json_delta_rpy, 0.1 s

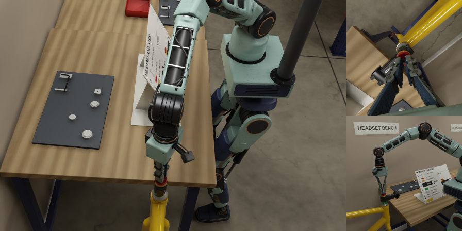R 355 508 199, 0 0 -100, 52 86 0, 8. Base. Camera 427 1129 1167, -9 -65 -75, -100 5 8

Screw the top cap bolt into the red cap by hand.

{"arm": {"position": {"x": -0.5, "y": 0.2, "z": -0.1}, "rotation": {"roll": 0.0, "pitch": 0.1, "yaw": -11.2}, "grip": 0.00}}
